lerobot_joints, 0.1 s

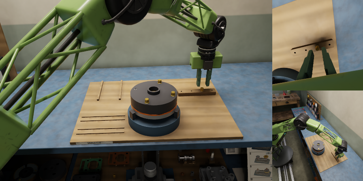R joints 12 55 63 0 63 -44, 1057 -206 52, -1 0 -100, 54 -84 0, 25. Torso joints 577. Base. Camera 218 -441 538, 71 48 -51, 54 -84 -4
{"j1.pos": 11.7, "j2.pos": 54.8, "j3.pos": 63.0, "j4.pos": -0.2, "j5.pos": 62.5, "j6.pos": -44.0, "grip.pos": 24, "t1.pos": 576.6, "forward.pos": 0.0, "left.pos": 0.0, "turn_left.pos": 0.0}

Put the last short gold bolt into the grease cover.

{"j1.pos": 11.7, "j2.pos": 55.1, "j3.pos": 63.2, "j4.pos": -0.2, "j5.pos": 62.1, "j6.pos": -44.0, "grip.pos": 24, "t1.pos": 576.5, "forward.pos": 0.0, "left.pos": 0.0, "turn_left.pos": 0.0}
